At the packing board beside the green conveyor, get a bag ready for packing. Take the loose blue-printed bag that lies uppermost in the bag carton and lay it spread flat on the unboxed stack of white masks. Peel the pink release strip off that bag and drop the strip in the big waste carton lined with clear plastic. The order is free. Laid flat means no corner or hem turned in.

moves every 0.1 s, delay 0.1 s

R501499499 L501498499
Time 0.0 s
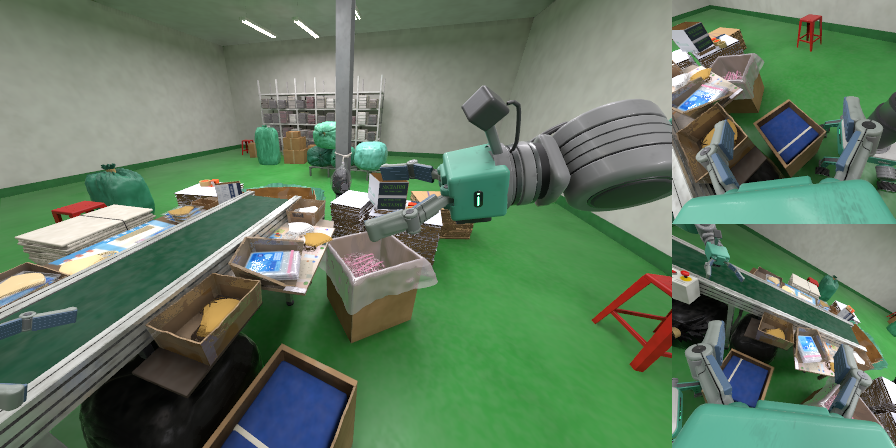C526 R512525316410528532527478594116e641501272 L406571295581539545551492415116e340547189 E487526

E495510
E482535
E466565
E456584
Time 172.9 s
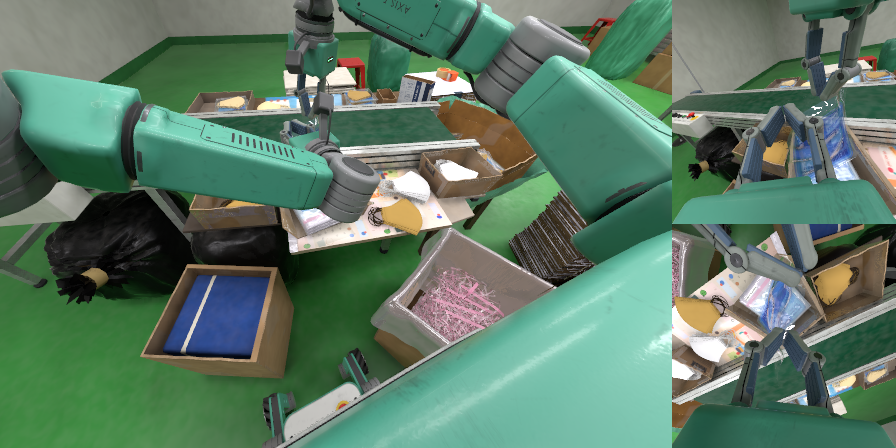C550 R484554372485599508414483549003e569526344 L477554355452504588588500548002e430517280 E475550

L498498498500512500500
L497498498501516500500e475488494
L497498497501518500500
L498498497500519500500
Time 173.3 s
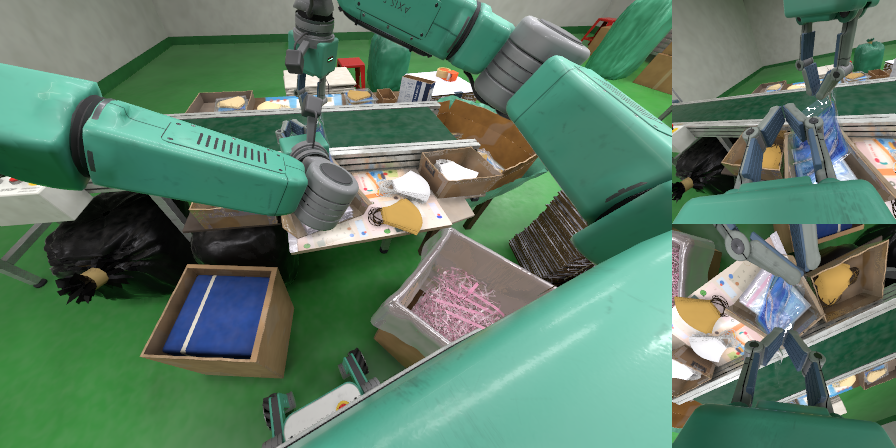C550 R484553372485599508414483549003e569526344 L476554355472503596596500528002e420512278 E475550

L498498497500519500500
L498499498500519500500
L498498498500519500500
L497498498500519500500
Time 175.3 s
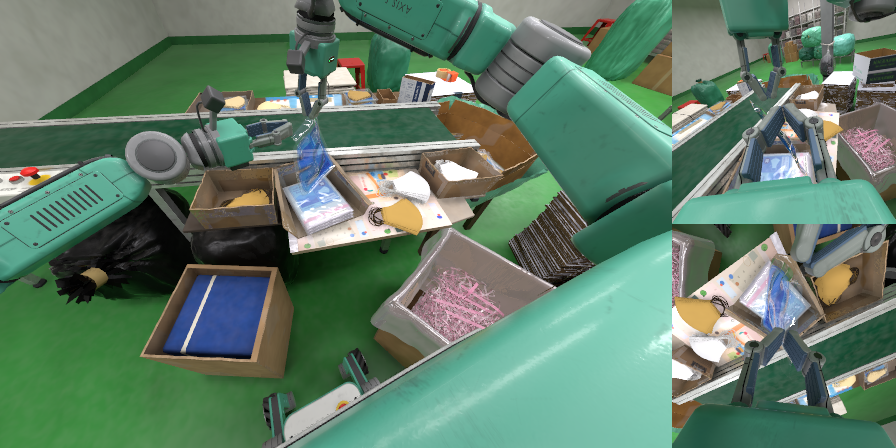C550 R485554372485599508414483549003e570526344 L473554355583505555555500417002e380567256 E475550

L499497498501513498500
L499497498500508499500
L500497497500503500500
hold
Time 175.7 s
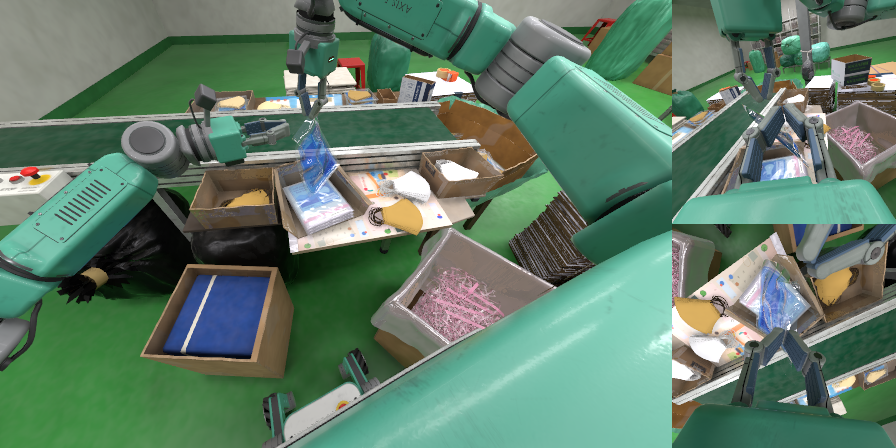C550 R485553372485599508414483549003e570526344 L473554355589503545545500411002e385572258 E475550

hold
hold
hold
hold
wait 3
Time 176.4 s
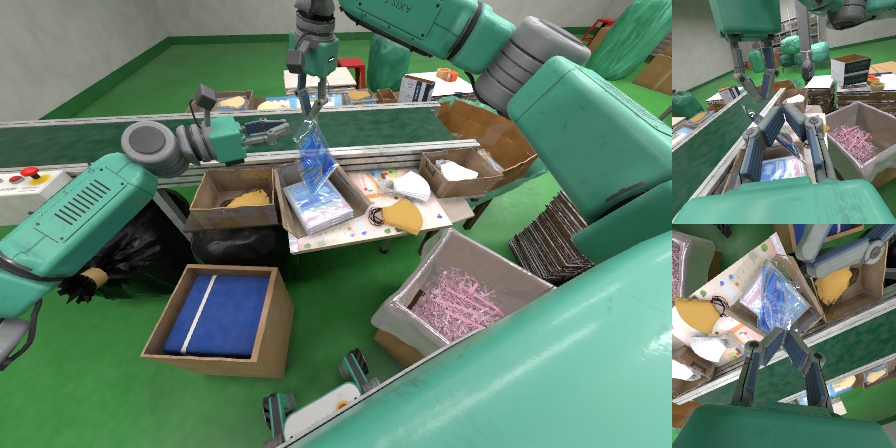C550 R485553372485598508414483549003e570526344 L473554355589503545545500411002e385572258 E475550

hold
hold
hold
hold
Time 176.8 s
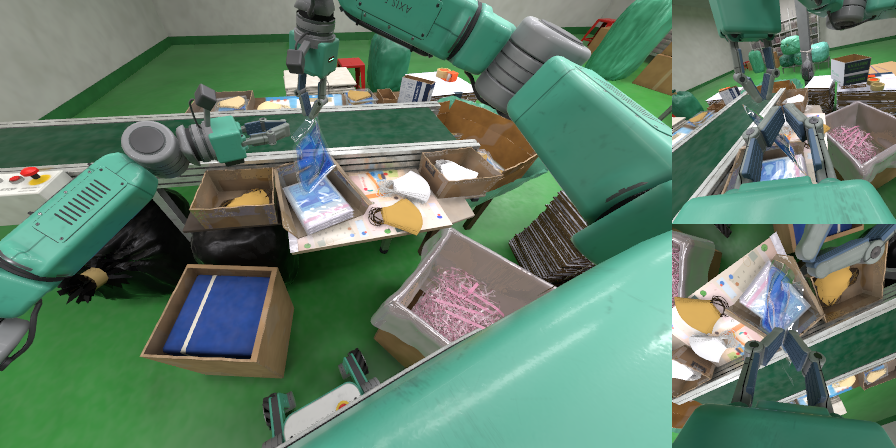C550 R485553372485598508414483549003e570526344 L473554355589503545545500411002e385572258 E475550

hold
hold
hold
hold
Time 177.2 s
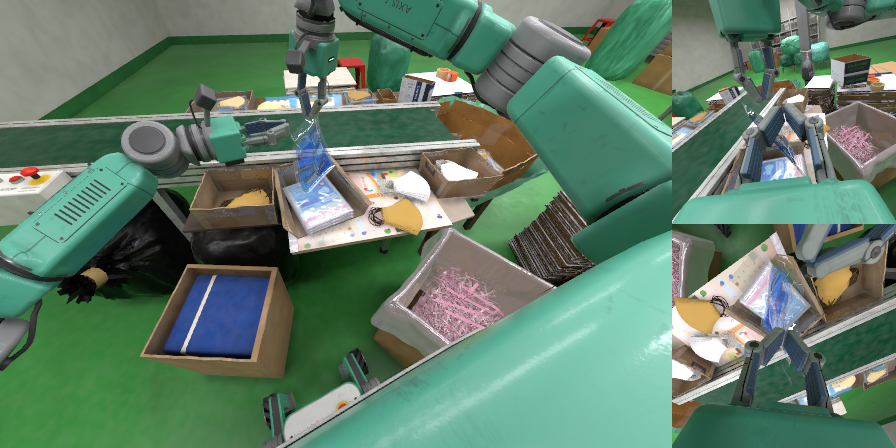C550 R485553372485598508414483549003e570526344 L473554355589503545545500411002e385572258 E475550

hold
hold
hold
hold
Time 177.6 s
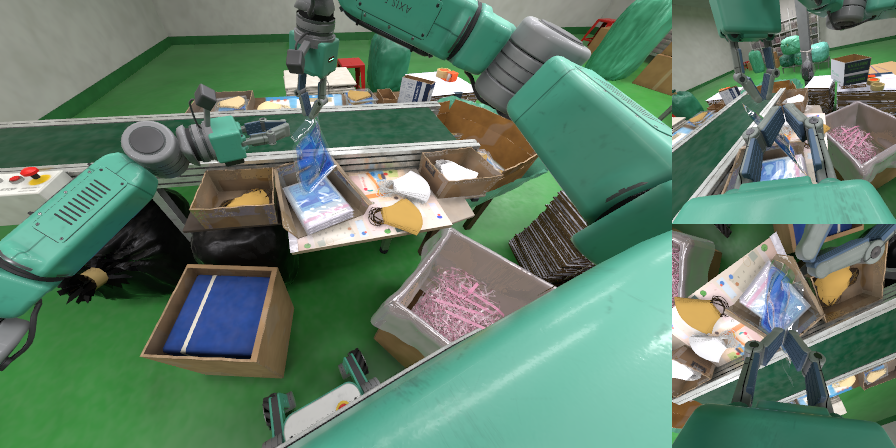C550 R485553372485598508414483549003e570526344 L473554355589503545545500411002e385572258 E475550

hold
hold
hold
hold
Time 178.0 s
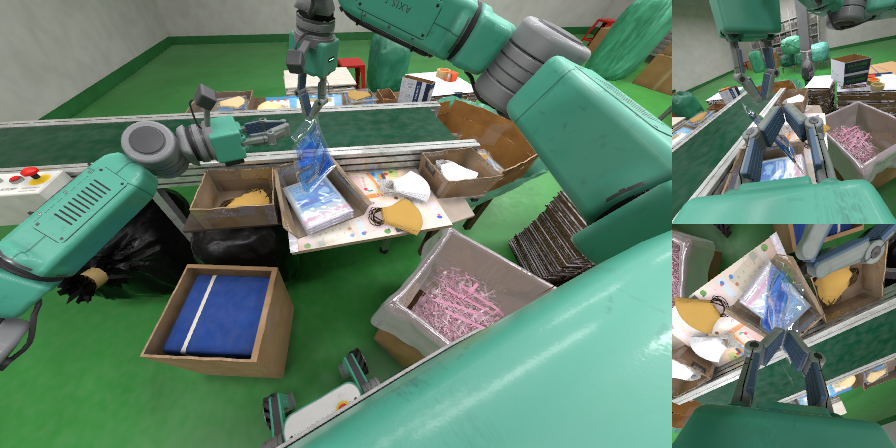C550 R485553372485598508414483549003e570526344 L473554355589503545545500411002e385572258 E475550

hold
hold
hold
hold
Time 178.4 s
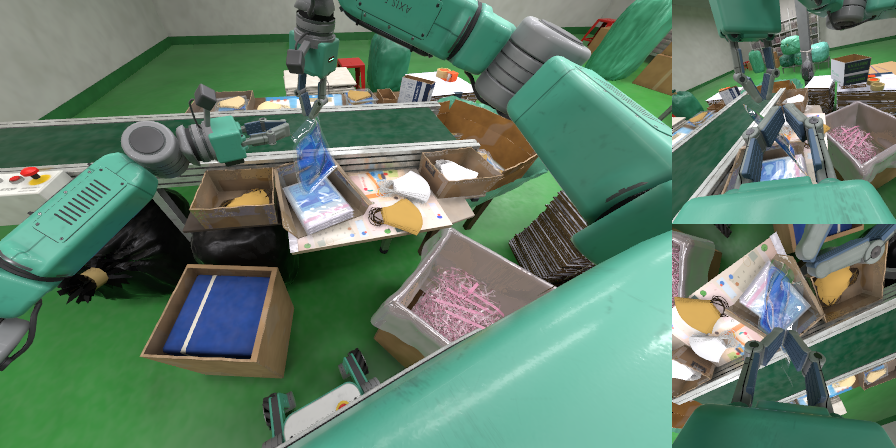C550 R485553372485598508414483549003e570526344 L473554355589503545545500411002e385572258 E475550

hold
hold
hold
hold
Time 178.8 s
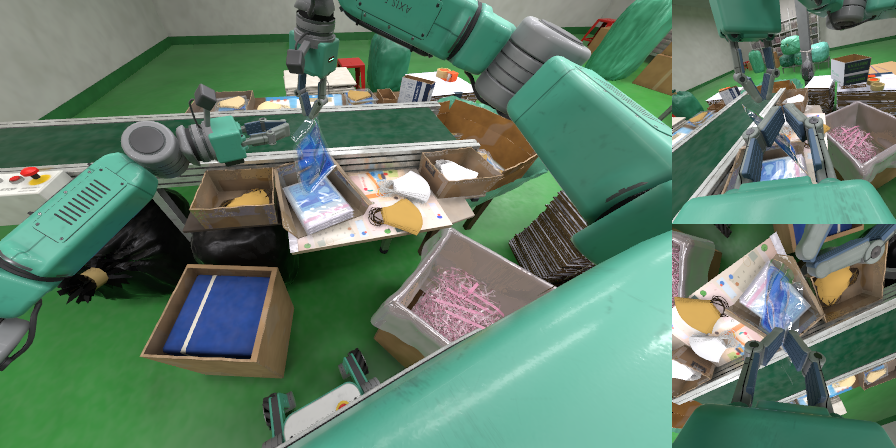C550 R485553372485598508414483549003e570526344 L473554355589503545545500411002e385572258 E475550

hold
hold
hold
hold
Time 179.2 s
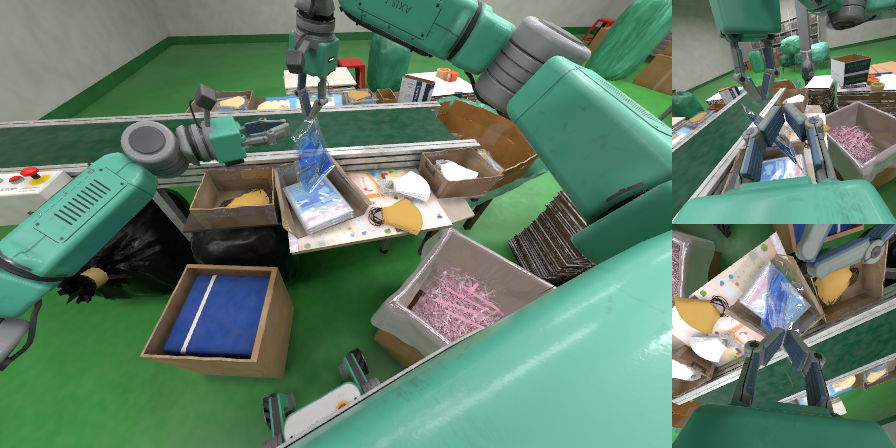C550 R485553372485598508414483549003e570526344 L473554355589503545545500411002e385572258 E475550

hold
hold
hold
hold
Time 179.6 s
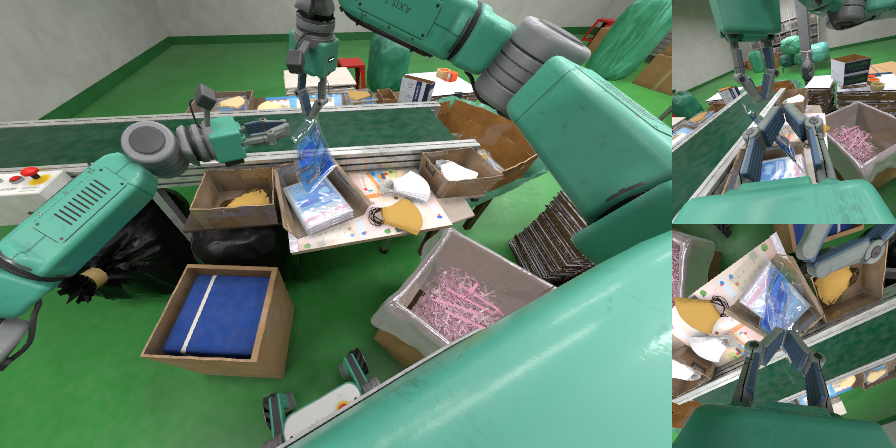C550 R485553372485598508414483549003e570526344 L473554355589503545545500411002e385572258 E475550

hold
hold
hold
hold
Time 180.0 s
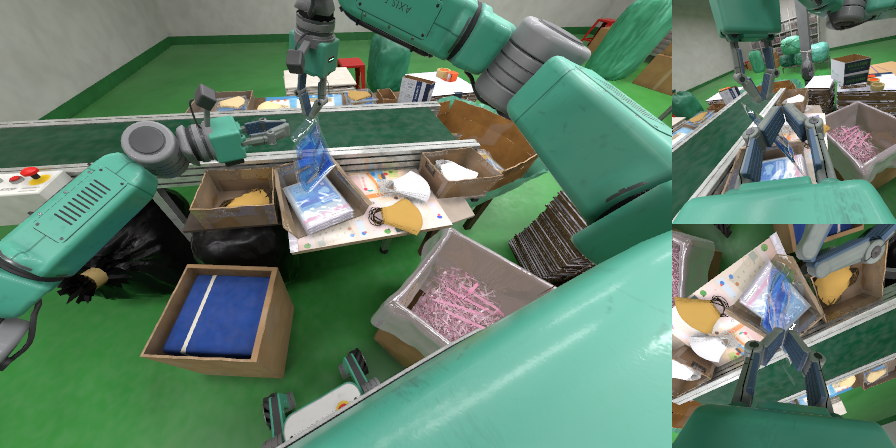C550 R485553372485598508414483549003e570526344 L473554355589503545545500411002e385572258 E475550

hold
hold
hold
hold
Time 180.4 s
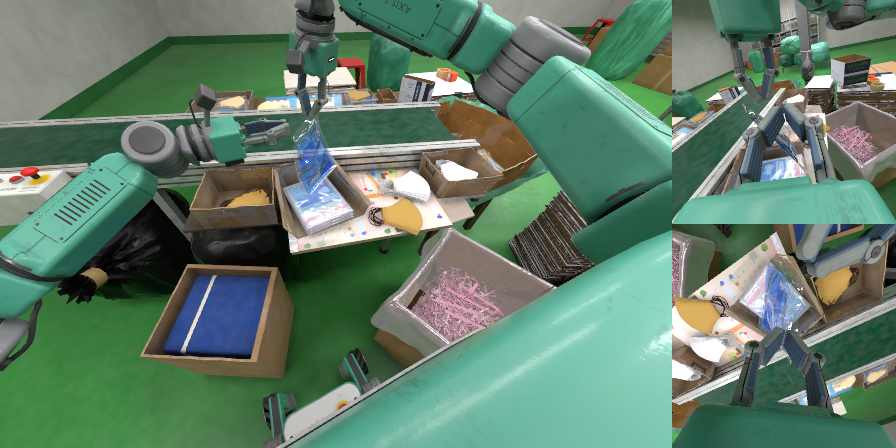C550 R485553372485598508414483549003e570526344 L473554355589503545545500411002e385572258 E475550

hold
hold
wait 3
L500497498500500500528
hold
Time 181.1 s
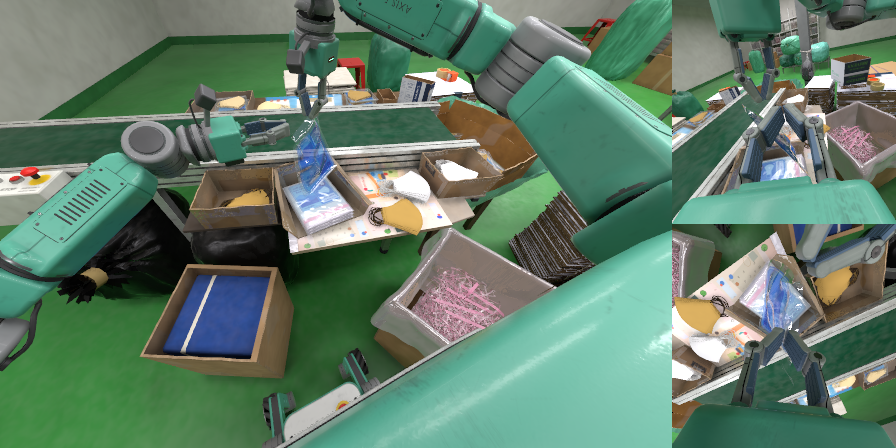C550 R485553372485598508414483549003e570526344 L473554355589503545545500411002e385572258 E475550

hold
hold
hold
hold
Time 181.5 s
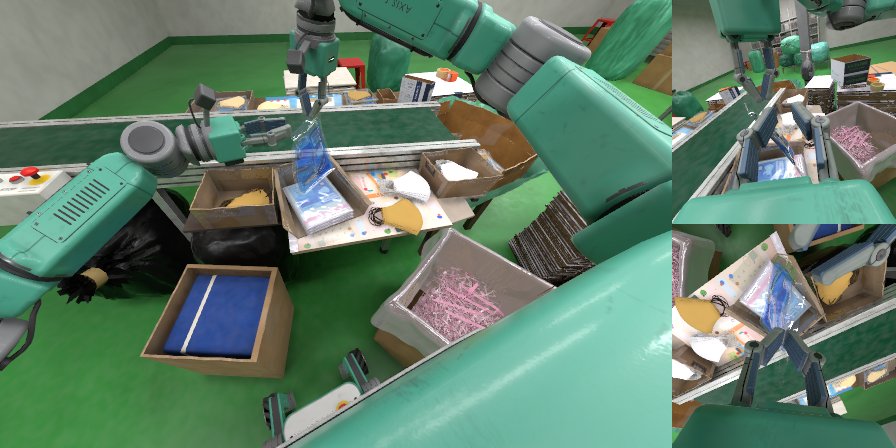C550 R485553372485599508414483549003e570526344 L472554355589503545545500411030e385572258 E475550

L499498497500499500505
L497499494500495500500
L495499491500490500507
L494500488500486500500
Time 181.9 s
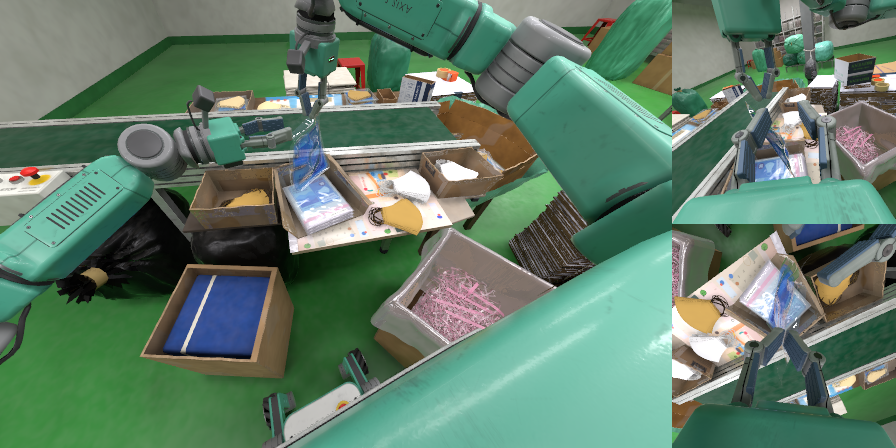C550 R485553372485599508414483549003e570526344 L472554353586504551551500414043e380569255 E475550

L497499487500485500506
L501499489500488500500
L498499491501491499500
L497500492500493499500
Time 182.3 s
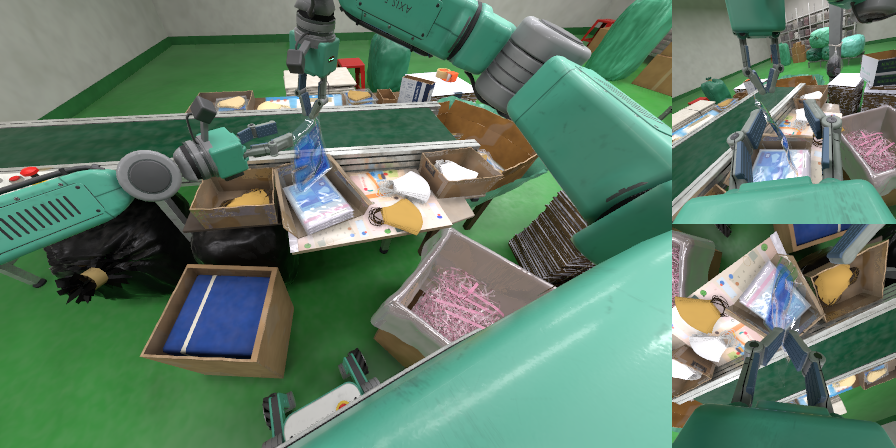C550 R485553372485599508414483549003e570526344 L471555349575503566566500425049e370541254 E475550

L496501494499491500504e509441507
L497503494500487501500e516444509
L497504494500484501505e519455509
L497506493500482500500e520469510
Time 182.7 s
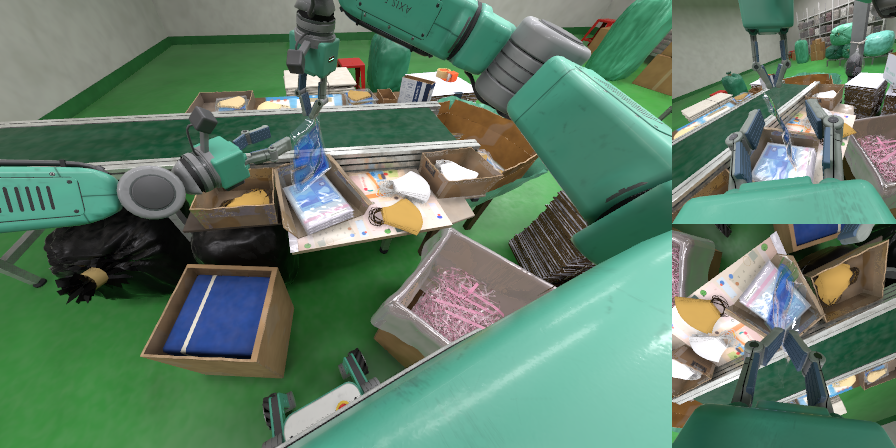C550 R485553372485599508414483549003e570526344 L469556347562503578578500438058e375518257 E475550

L497505494500482500500
L498504494500485501500
L499503495500489501500
L499501497500494500500
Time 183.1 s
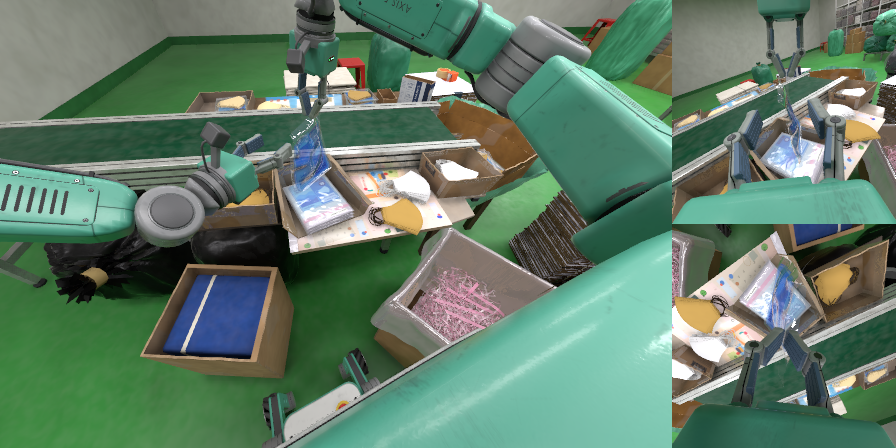C550 R485553372485599508414483549003e570526344 L468559345543503590590501456058e382511261 E475550

L500499498500498500503
hold
hold
hold
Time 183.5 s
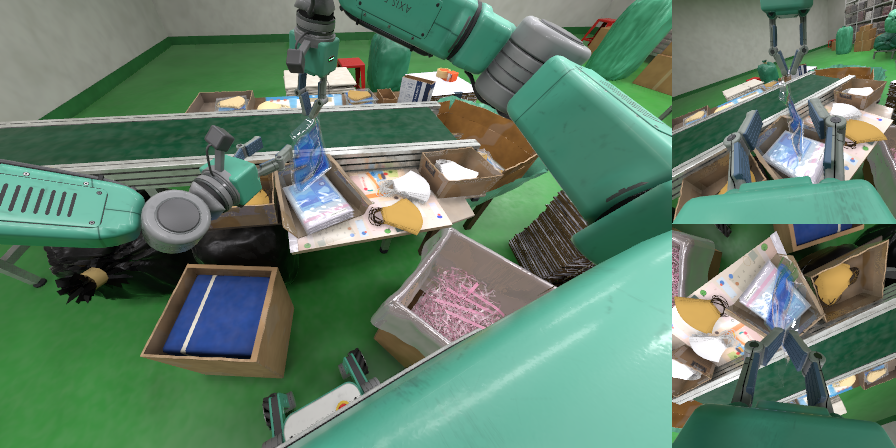C550 R485553372485599508414483549003e570526344 L468559345542503591591501458061e383511261 E475550

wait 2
R502498500501501500500 L498498497499501500500
R505499503501502501500 L496499495498503501500
R510500507502504502500 L494500492496505502500
R514501510503505503500 L492500490495506503500
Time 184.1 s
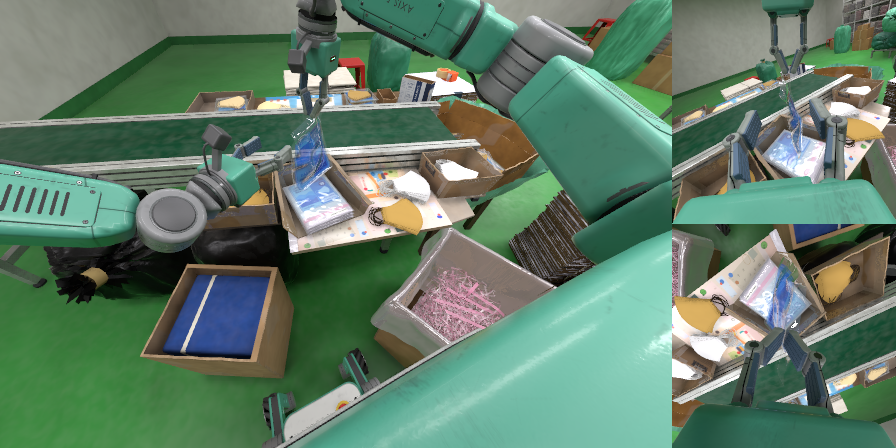C550 R486553373484598510416481550003e573526344 L467559344544506589590500455061e380509259 E475550

R520501515504507503500 L491500489495507504500
R524502518504509504500 L491500488495507504500
R528502522505510505500 L491501488494507504500
R532503525506511506500 L491500488494507504500
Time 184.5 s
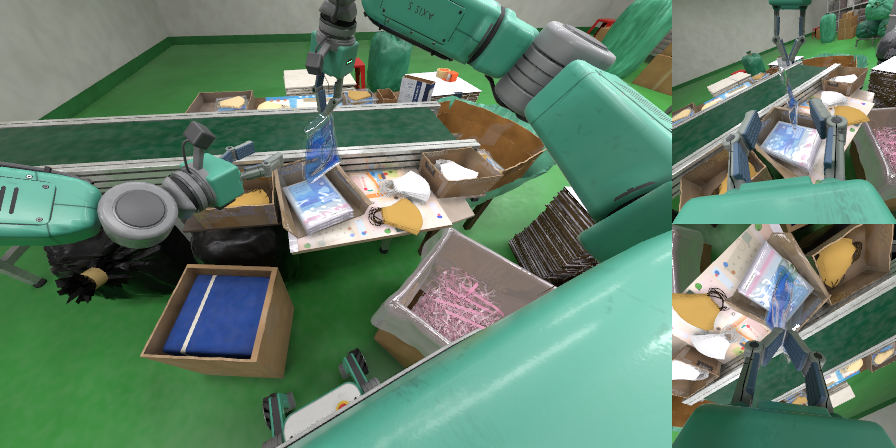C550 R495555381480597517423474559003e584528343 L463560339552515584585501447061e375505252 E475550

R534503525506512506500e529509494 L491500488494507504500
R534503525506513506500e528510493 L490501488494507504500
R533503525506512505500e524509493 L490501489494507504500
R532504525506512505500e522509493 L490500489494507504500
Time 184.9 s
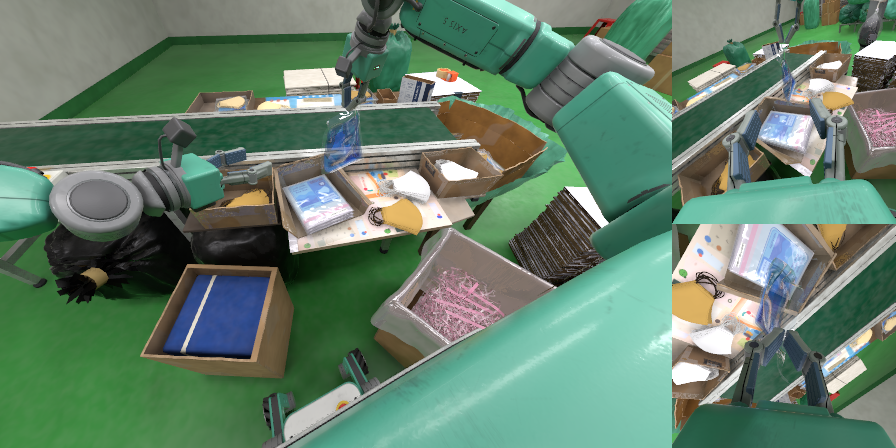C550 R510557393476593529438462568003e597532339 L459561335559526576579501438061e370503245 E475550

R531506523506511505500 L491500488494507504500
R532506521507511505500 L491500489495507504500
R532508520506511504500 L493501491496506503500
R530508519506510503500 L495499494
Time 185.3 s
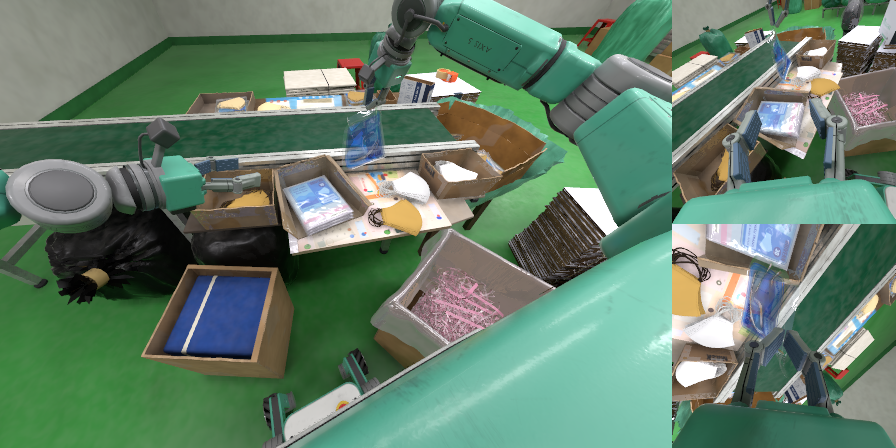C550 R524562403475588541453452574003e607535335 L455563330565536567572500430061e366505240 E475550

R529510518506510503500 L498498497499501501500
R529510516506510503500
R529511515505509503500e513511492
R528512514505509502500
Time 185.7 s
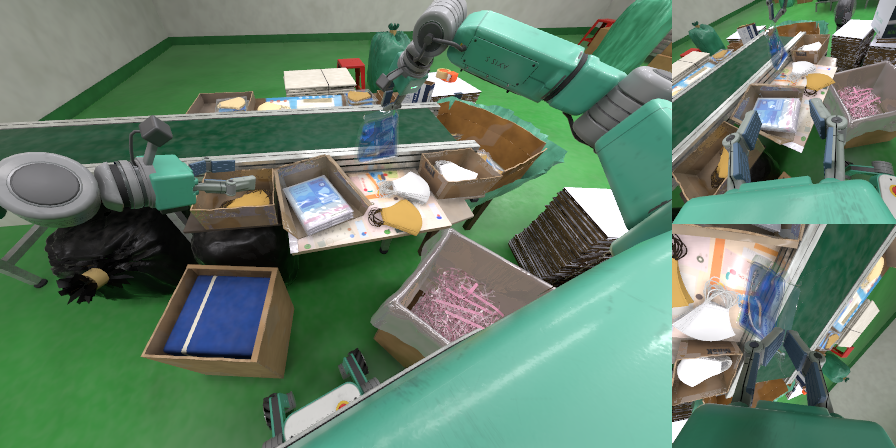C550 R537566411478583552466444576003e614538331 L455563330566538565571500429061e365504240 E475550

R527513513505509502500 L499499499
R527511512506509502500
R527512511505508501500
R525512511505508501500
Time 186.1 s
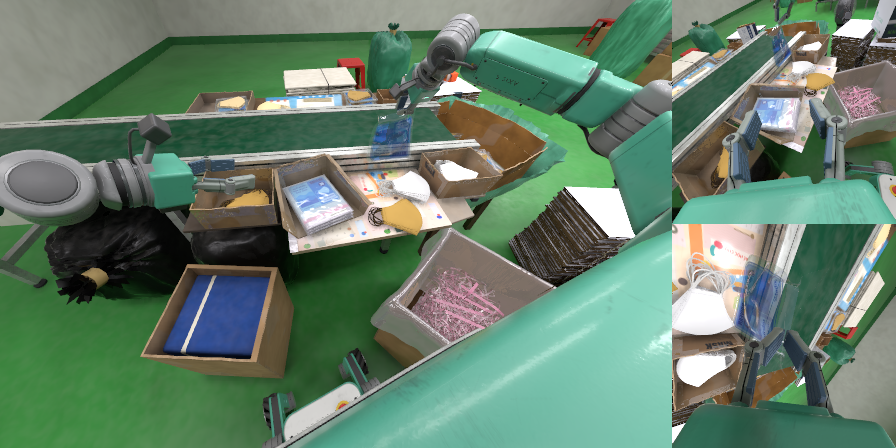C550 R549572418483578560478438575003e620540327 L455562330566538565571500429061e365504240 E475550

R522510510504507501500
R517508508503505501500
R512504505502504501500
R507501502
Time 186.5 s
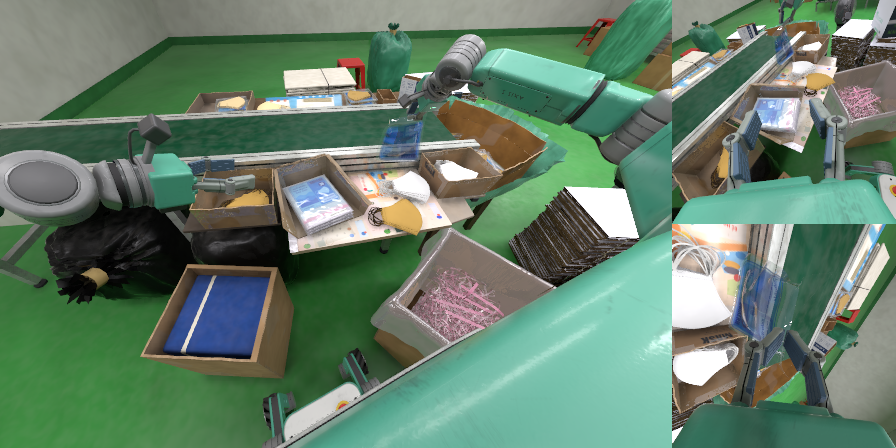C550 R557577422488575565485434573003e623541325 L454562330566538565571500429061e365504240 E475550

R502499500501501500500
hold
R499498498
hold
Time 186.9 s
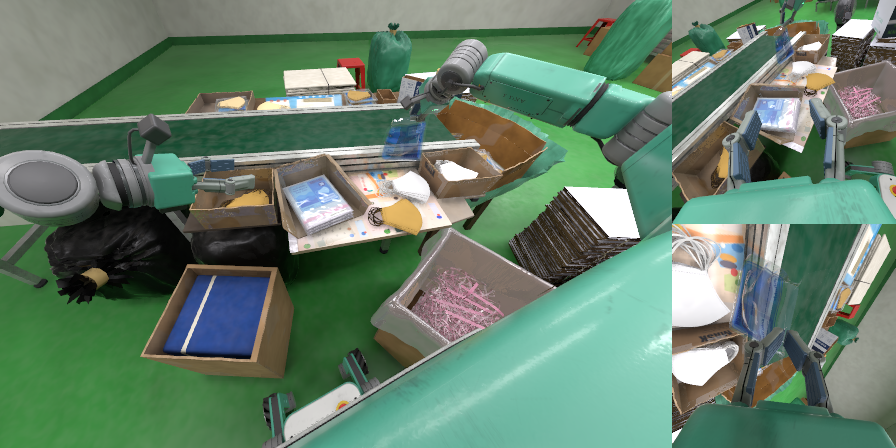C550 R559578423488574566487433573003e623541325 L454562330566538565571500429061e365504239 E475550

hold
hold
hold
hold
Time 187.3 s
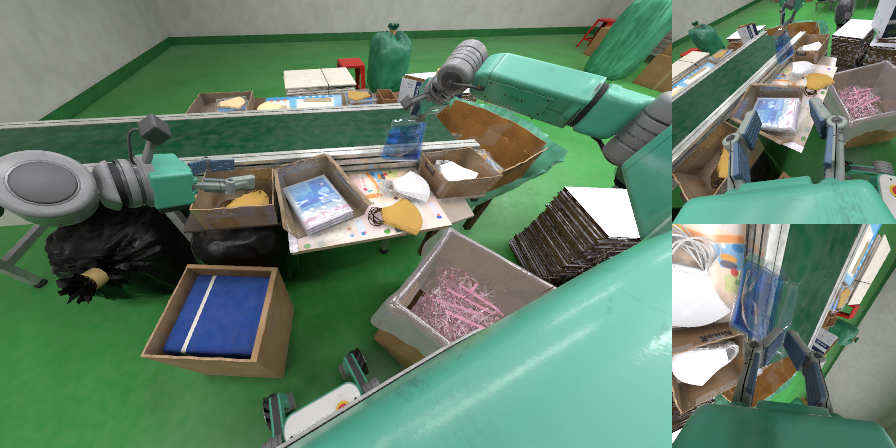C550 R559578423488574566487433573003e623541325 L454562330566538565571500429061e365504239 E475550

hold
hold
hold
hold
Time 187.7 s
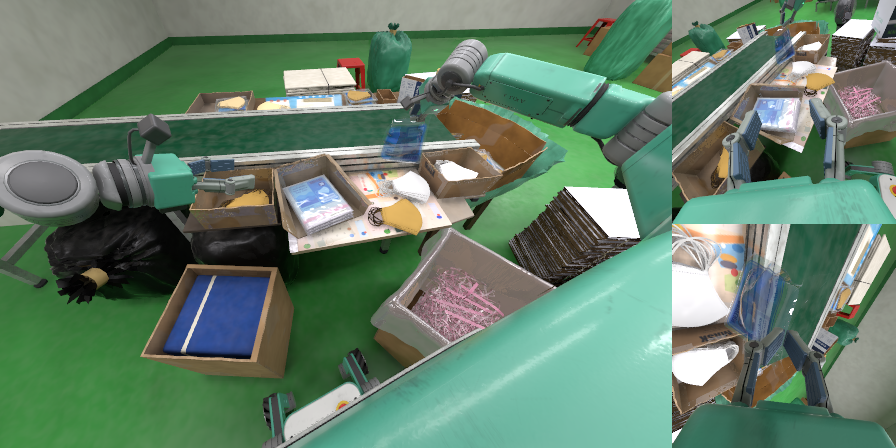C550 R559578423488574566487433573003e623541325 L454562330566538565571500429061e365504239 E475550

hold
hold
hold
hold
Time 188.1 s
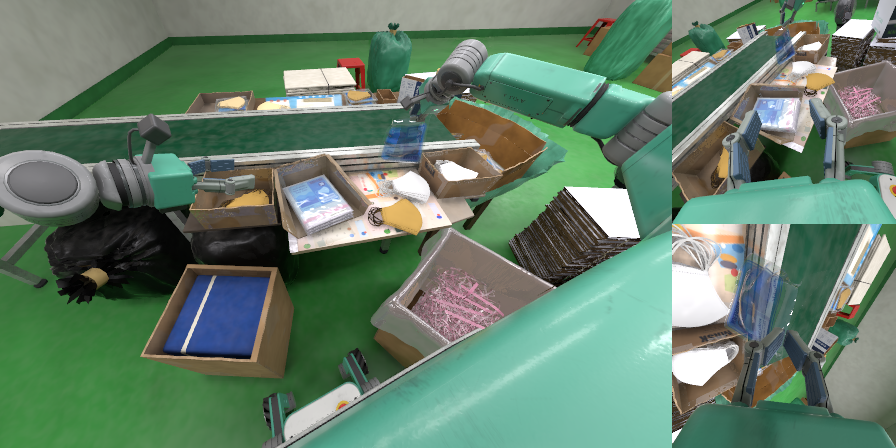C550 R559578423488574566487433573003e623541325 L454562330566538565571500429061e365504239 E475550

hold
hold
hold
hold
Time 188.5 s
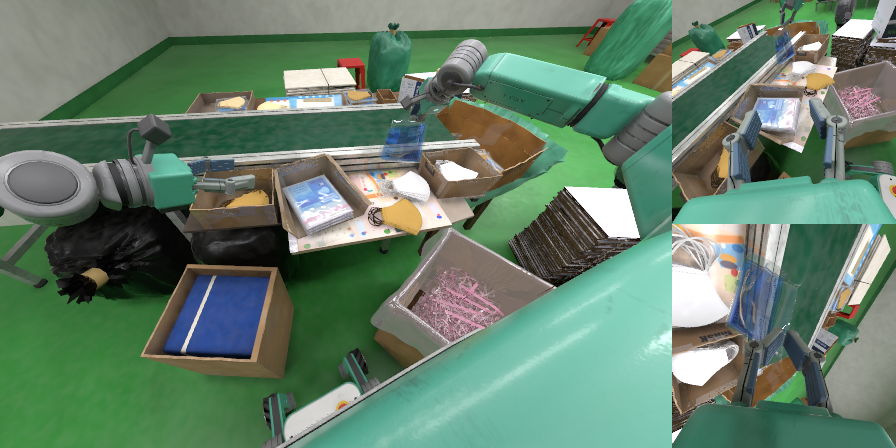C550 R559578423488574566487433573003e623541325 L454562330566538565571500429061e365504239 E475550

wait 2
R500499501
R501502503500498500500
R501506507500496500500
R503509510500496500500
